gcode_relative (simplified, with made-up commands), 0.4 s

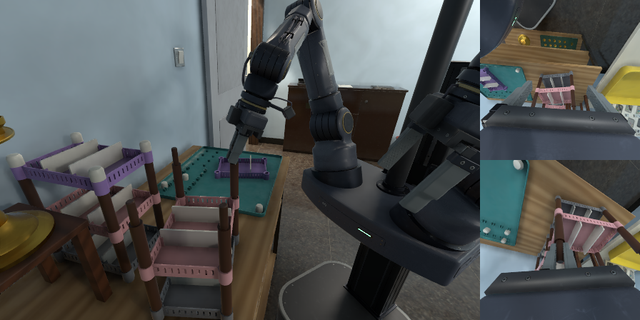R 461 -145 1043, 37 -9 -93, 24 97 0, 13. L 337 157 1103, 29 -29 -91, 71 70 0, 110. Base. Camera 683 299 1273, -43 -79 -43, -88 48 0

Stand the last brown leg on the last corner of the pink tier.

T1 G91 G1 X-0.1 Y-0.1 Z-9.4 A0.0 B0.0 C0.0 S0.0
